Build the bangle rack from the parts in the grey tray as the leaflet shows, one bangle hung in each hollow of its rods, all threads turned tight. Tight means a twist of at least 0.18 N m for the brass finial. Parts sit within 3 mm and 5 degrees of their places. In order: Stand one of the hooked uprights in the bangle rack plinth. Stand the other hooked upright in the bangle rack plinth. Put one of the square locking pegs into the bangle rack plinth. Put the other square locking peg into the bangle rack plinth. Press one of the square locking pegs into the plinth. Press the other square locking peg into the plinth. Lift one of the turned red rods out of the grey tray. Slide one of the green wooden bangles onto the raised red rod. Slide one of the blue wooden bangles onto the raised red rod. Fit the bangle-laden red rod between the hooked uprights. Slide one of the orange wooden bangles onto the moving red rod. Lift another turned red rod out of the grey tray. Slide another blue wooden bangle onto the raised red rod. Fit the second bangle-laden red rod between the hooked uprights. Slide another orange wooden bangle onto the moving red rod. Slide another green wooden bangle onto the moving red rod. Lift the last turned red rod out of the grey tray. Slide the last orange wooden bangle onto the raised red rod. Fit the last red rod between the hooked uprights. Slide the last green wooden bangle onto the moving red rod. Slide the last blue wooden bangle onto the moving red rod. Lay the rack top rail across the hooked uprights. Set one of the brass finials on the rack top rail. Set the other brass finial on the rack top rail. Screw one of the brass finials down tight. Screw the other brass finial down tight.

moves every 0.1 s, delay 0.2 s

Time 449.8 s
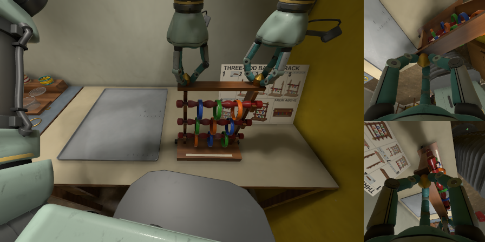C549 R556549336501600500419501442022t500482646i518506646m485512646e599495280 L503549336500600500600500493022t500518646i516487647m483495646e436496315 E510548

Rt501516492i473502488m514476487
Li484525486m526498488
R498498498
Rt501516492i473503488m513475487
Lt499483492i484526486m526497488
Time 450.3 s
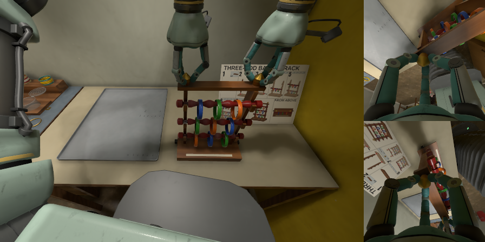C549 R556549336501600500418501442022t500481646i518506646m485512646e599496280 L503549336500600500600500492021t500518646i517487647m484494646e436496315 E510548

L499498499
Rt501517491i481492489m515481487 L499498499
Rt501518491i496483495m516498493 Lt499482491m517509490
Rt500516492i499479496m515509497 Li483522485m504516495
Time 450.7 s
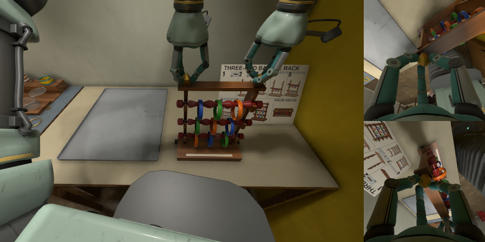C549 R556549336501600500418501443021t500482646i500520641m484492641e599495280 L503549336500600500600500492023t500519647i517489647m494482644e436496315 E510548

Lt500480490i484506492m494516502
Rt500512494i500485498m508504499 Lt500491496i499497501m496506502
R499500499t500502498i508491502m498507503 Lt500501500i507494505m500499500
Rt500492502i518498507m487512507 Lt500503500i508495504m500496499
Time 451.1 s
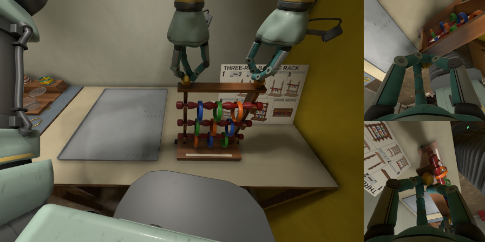C549 R555548336500600500418500443010t500487644i496516638m493494638e599495281 L504548337500600500600500491012t500515646i508508639m504486639e436496315 E510548

Rt500489503i523502508m483514508 Lt500504500i508495503m498495499
Rt500489502i525503508m489514505 Lt500503500i506496501m496496500
Rt500494501i525502507m495509502 Lt500506500i506493502m489498504
Rt500498500i526501507 Li505490503m485501506
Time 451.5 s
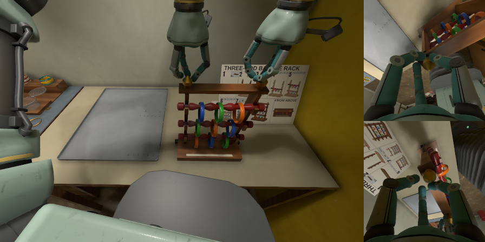C549 R555548336500600500418501443023t500478646i503516641m480506646e599495280 L503549337500600500600500491020t500520646i516503643m503483638e437496315 E510548

Ri527501507 Lt500503500i503490503m484503506
Ri527500507 Li502492502m487503504
Ri528500507 Li501495501m490503503
R504505498500489500500i528499507 L501499499500490500500i501497501m494502502
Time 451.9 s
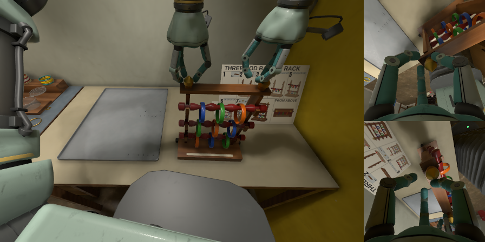C549 R555547336500600500417500444032t500474647i512517642m478512647e599495280 L503549336500600500600500491029t500525647i521492646m487484644e437496315 E510548

R505505498500471500500i528499507 L501499499500471500500m496502501
R505506498500465499500i529498507 L502500498500465500500t500499500
R506506497500474499500i530497507 L502500498500475500500i500499500
Ri531496506 Lt500496499
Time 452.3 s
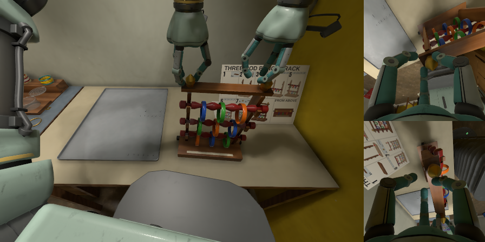C549 R555547336500600500430500429033t500474647i515518644m478512647e599495280 L503549337500600500599500511035t500527647i522488647m479487646e437496315 E510548

Ri532495505
Ri534496505 Lt500495498
Ri535496505 L501500498500500501500t500494498
Ri536498505 Lt500492498
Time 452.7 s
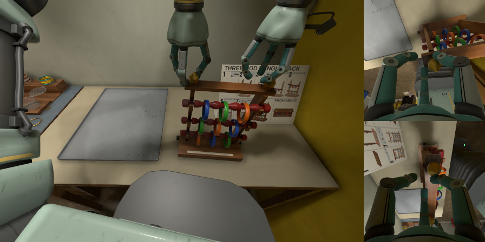C549 R555547336500600500442500419032t500474647i517512645m478513647e599495281 L504548337501600500597499525037t500529648i522488647m479488646e437496315 E510548

Rt500505500i508498504m504498500 Lt500497499i496502500m504502500
Ri500499502
Rt500505500i499500501m504498500 Lt500498499i496503500m504502500
Rt500505500i501498502m504497500 Li495503500m504502500
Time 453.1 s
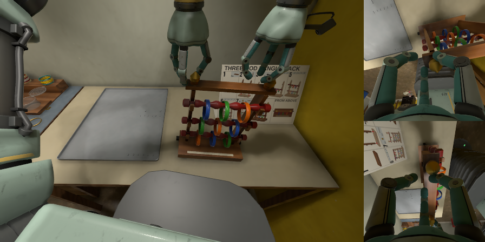C549 R555547336501600500442500419026t500477647i515508645m480512647e599495281 L504548337501600500597499526034t500528647i520488647m480488646e437496315 E510548

Rt500505500i503496503m504497500 Lt500499500m504502500
Rt500505500i504496503m504497500 Li495502500m504503500
Rt500505500i504495503m505498500 Li495503500m504503500
Rt500505500i504494503m505498500 Li495503500m504503500
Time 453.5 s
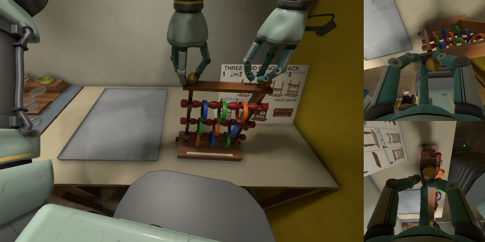C549 R555548335501600500442500419015t500483647i505511644m484509647e599495281 L503549337500600500597500526026t500528647i515492647m485491646e437496315 E510548

Rt500505500i504494503m505498500 Li495503500m499500500
Rt500505500i504494503m505497500 Li495503499
Rt500505500i504494503m505497500 Li495503499
Rt500505500i503493503m507497499 Li495503500
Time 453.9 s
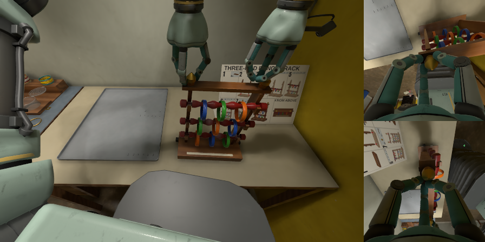C549 R555548335501600500442500419006t500489647i502509644m489506647e599495280 L503549337500600500597500526022t500529648i509495647m487491647e437496315 E510548

Rt500503499i506494502m504498498 Lt500494498i496502498m506504497
R504503500t500509495i496489496m514493492 Lt500486495i487507491m516510491
Rt500516490i487484488m524488484 Lt500478491i480512483m523514485
Rt500520487i481480482m530485478 Lt500476490i478513482m521515485
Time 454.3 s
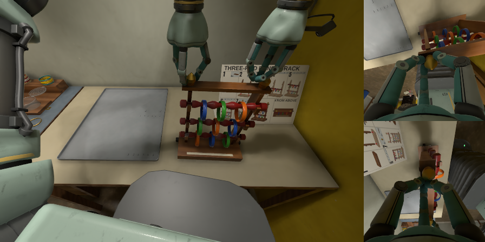C549 R555548336500600500442500419002t500493647i500509645m489504648e599495281 L504549337500600500597500525018t500529647i506497647m487491646e437496315 E510548

R503502500500510500500m529487479 L501498498500510500500t500478490m515515488
R502501499500532500500i483482484 L501498497500532500500t500488495i483505489m514513489
R502500499500542500500t500518489 L501498498500542500500m514513489
R503500499500531500500 L501499498500531500500t500503504i508491507m495502505
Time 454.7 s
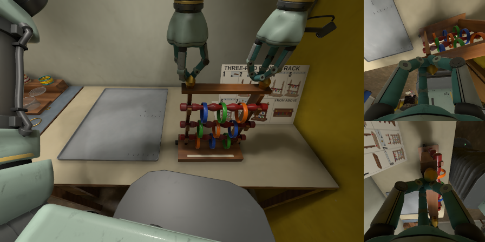C549 R555548336500600500437500423000t500496645i497507643m490500647e599495280 L503549336500600500598500519003t500516643i498505640m498494642e437496315 E510548

R503501499500514500500 L501499499500514500500t500502503
Lt500500502m497504503
Lt500496500m502506500
Lt500495500
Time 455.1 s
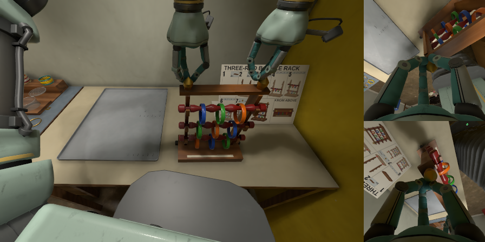C549 R556548336500600500414500448000t500497645i496508643m490500647e599495281 L503549336500600500599500485005t500518646i504501645m494493647e437496315 E510548

Lt500495500i500498500
R501499499 Lt500495501
Lt500495500
Lt500495500
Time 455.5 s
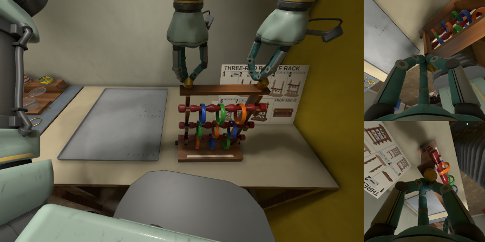C549 R556548336500600500414500449000t500497645i496508643m490500647e599496281 L503549336500600500599500484003t500512646i508497647m495494648e437496315 E510548

R500499498 Lt500494500
Lt500492496i488506494m511509493
Lt500485490i478512485m521514484
Lt500483489i476513483m523516482
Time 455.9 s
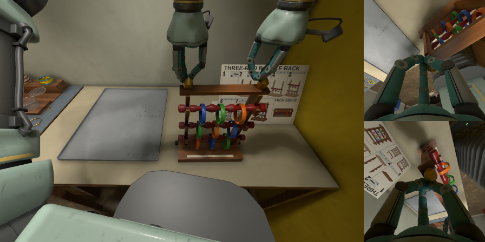C549 R556548336500600500414500448000t500497645i497508643m490500647e599495281 L503549336500600500599500485000t500507648i508496647m495494648e436496315 E510548

Lt500490494i484508490m514511490
R501499500 L500499500i484507491
R501499501 L500499501t500488493i482509488m516512488
R500499503 L500499503t500486492i479510486m519513486
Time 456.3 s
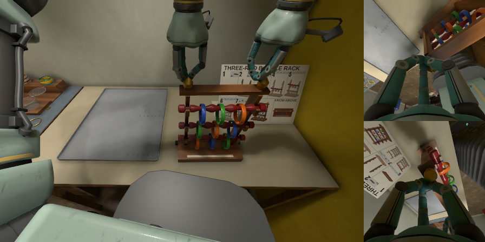C549 R555548336500600500414500448000t500497645i497507643m490500647e599495281 L503549336500600500599500485000t500506646i507498647m496495647e436496315 E510548

R500499504 L500499504t500484491i477512484m521514484
R500499505 L500499505t500482489i475513482m523515481
R500499506 L500499506t500480487i473514479m525517478
R500499506 L500499506t500485491i478510485m519513485
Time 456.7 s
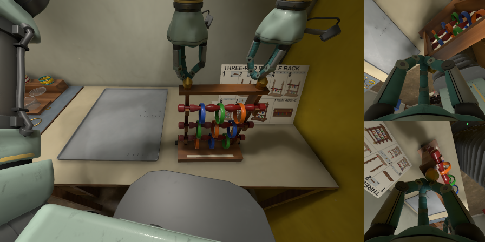C549 R556548337500600500414500448000t500497645i497507643m490500647e598496281 L503549338500600500599500484000t500506646i507498647m496496647e437496316 E510548

R500499505 L500498506t500492495i487505492m511509492
R500497504 L499496505t500498498i494501497m503504497
R500493504 L499493504t500498498i495501497
R499488501t500516490i487483486m527490481 L500488501
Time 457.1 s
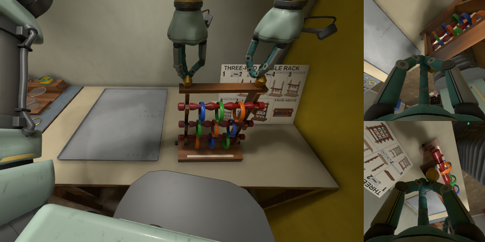C549 R556548340500600499414500448000t500497645i497507643m490500647e597496283 L503549341500600500599500485000t500507646i507498647m496496647e438497316 E510548

R499483499t500509494i495488493m519495489 L500484498m504504497
R499482497t500502498i503492499m511500495 L500482497
R499484496t500500499i506494500m507502497 L499484496
R499489497i505494500 L499489497t500497499
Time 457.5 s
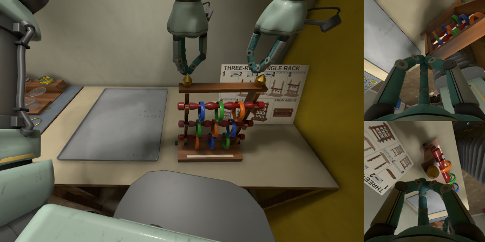C549 R556544341500600500414500448000t500496645i498507643m490500647e595494283 L503545341500600500599500485000t500508646i508498647m495496647e438495315 E510548

hold
hold
hold
hold
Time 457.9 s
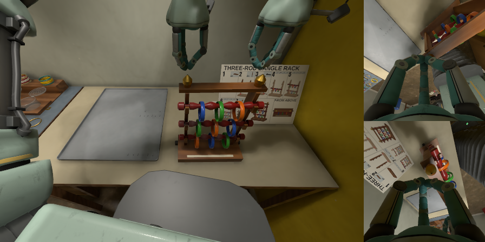C549 R556541340500600500414500448000t500493646i502506644m490502647e593492282 L503541341500600500599500485000t500508646i508498647m495496647e439493313 E510548

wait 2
R500499499
R500500499 Lm503504497
Rt500502499
hold
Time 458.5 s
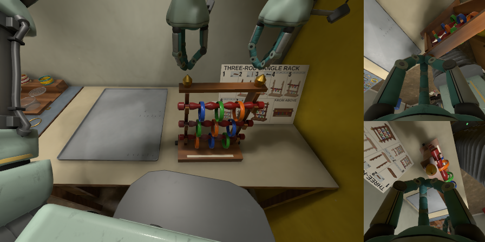C549 R556541340500600500414500448000t500493646i503506644m490502647e593492282 L503541341500600500599500485000t500508646i508498647m495496647e439493313 E510548

hold
R500499497500496500500i501496500m506501498 L500499498500496500500i495501498
R500499496500492500500t500497500i505499501m502503499 L500499496500492500500t500502499i500499499m499501499
R501499495500486500500t500487501i515504502m492509500 L500499494500486500500t500512500i510493500m489495500
R501499494500481500500t500480500i520508501m485512500 L500499493500481500500t500517500i516489500m481491500
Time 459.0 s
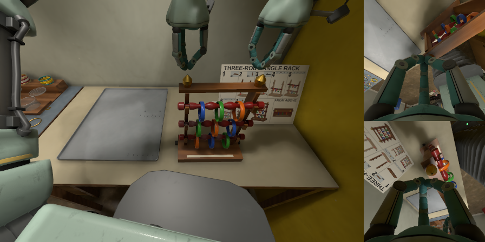C549 R556541340500600500415500447000t500493646i503506644m490502647e594493282 L503541341500600500599500486000t500508646i507498647m494496646e439493313 E510548

R501499493500478500500t500483500i517509501 L500498492500478500500t500516501i516490501m483491501
R501499493501477500500t500491500i510506501 L500498492500477500500t500509500i510494500
R501499493501477500500i504502500 L500498492500477500500i504497500m496497500
R501499493500477500500 L500499492500478500500i501499500
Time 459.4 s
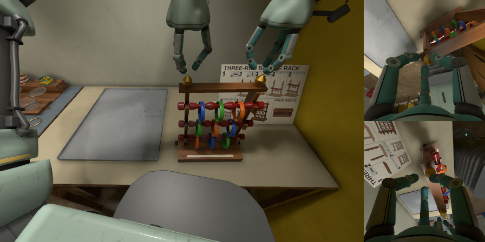C549 R556541339500600500428500431032t500475646i520512646m479512647e595493281 L504541339500600500600500506031t500524646i520489647m480489646e439493313 E510548

R500499493500478500500 L500499492500478500500
R500499493500478500500m501499499 L500499492500478500500
R500499493500477500500t500501500i499500500 L500500493501477500500t500499500m501500500
R501500493500477500500m501499500 L500500493501477500500i499500500
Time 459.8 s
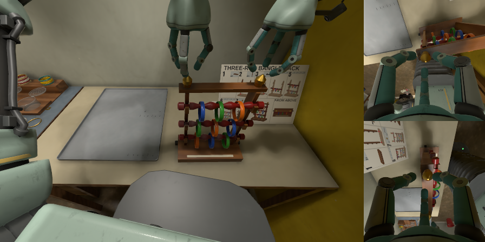C549 R557541337500600500450500413040t500472647i524514646m476515647e597493279 L504541337500600500594500534040t500528646i524486647m476487646e438492313 E510548

R501502495500477500500 L500502495500477500500
R500504496500478500500 L500504496500478500500
R499506498500479500500 L500506498500479500500
R499507499500482500500 L500507498500481500500
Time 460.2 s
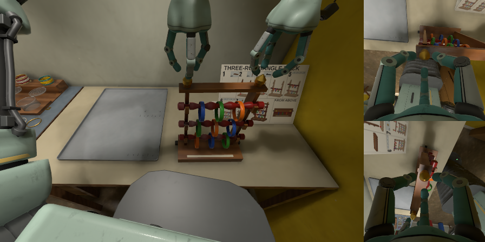C549 R557542335500600500476500403038t500473646i523514646m477514647e599493278 L504542335500600500581500559039t500527646i524486647m476487646e438492312 E510548

R499509499500487500500 L499508499500487500500
R500509498500493500500 L499509499500493500500
R500510498 L499510499
R500509499 L500510498
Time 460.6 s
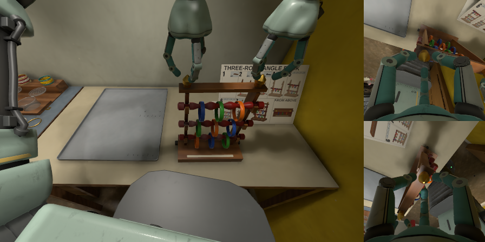C549 R557545335500600500499500400038t500473646i523514646m477513647e600494279 L504544334500600500565500576038t500527646i523486647m477487646e437493313 E510548

R499508499 L499508498
R499505499 L499505499
hold
R499500499
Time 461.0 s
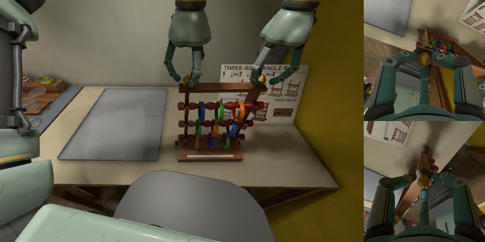C549 R557548335500600500502500400038t500473646i523514646m477513647e601496279 L504548334500600500563500578038t500527646i523486647m477487646e437495315 E510548

hold
hold
Rt500505500i494496501m505497500 Lt500493500i496502500m504502500
R498499499i492495501 L499500498t500491500
Rt500505500i496497500m505497500 Lt500496500i496503500m504502500
